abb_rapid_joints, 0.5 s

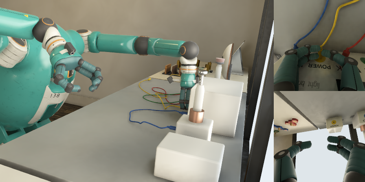R joints 79 117 -40 140 57 -67 -4, 506 -381 1004, 78 -25 -57, 30 95 1, 37, tips 0 -28 129, 12 27 130, -12 27 130. L joints 116 35 -71 48 88 -87 -52, 686 78 858, 10 -7 -99, 1 100 -7, 3, tips 0 13 132, 12 -5 132, -12 -8 132. Torso joints 361. Base. Camera 872 -971 1189, -35 90 -25, 92 38 8
T_ROB_R: MoveAbsJ [78.8,117.2,-39.8,140.2,56.7,-67.1,-4.4], vmax, fine, tool0;
T_ROB_R: g_MoveTo 37.1;
T_ROB_R: Set_thumb [0.0,-27.5,129.4];
T_ROB_R: Set_index [11.5,26.6,130.4];
T_ROB_R: Set_middle [-11.5,26.6,130.4];
T_ROB_L: MoveAbsJ [116.4,34.6,-71.3,47.9,88.4,-86.7,-51.6], vmax, fine, tool0;
T_ROB_L: g_MoveTo 2.8;
T_ROB_L: Set_thumb [0.0,13.1,131.5];
T_ROB_L: Set_index [11.5,-5.5,132.0];
T_ROB_L: Set_middle [-11.5,-8.2,132.5];
Set_torso [360.6];
Set_base [0.0,0.0,0.0];

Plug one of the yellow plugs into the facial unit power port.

T_ROB_R: MoveAbsJ [78.8,117.2,-39.8,140.2,56.8,-67.2,-4.4], vmax, fine, tool0;
T_ROB_R: g_MoveTo 36.6;
T_ROB_R: Set_thumb [0.0,-27.3,129.1];
T_ROB_R: Set_index [11.5,26.4,130.3];
T_ROB_R: Set_middle [-11.5,26.4,130.3];
T_ROB_L: MoveAbsJ [115.7,36.8,-70.9,53.0,87.7,-86.0,-48.8], vmax, fine, tool0;
T_ROB_L: g_MoveTo 0.0;
T_ROB_L: Set_thumb [0.0,-13.8,108.3];
T_ROB_L: Set_index [11.5,16.8,114.1];
T_ROB_L: Set_middle [-11.5,16.2,114.5];
Set_base [0.7,-0.1,0.0];
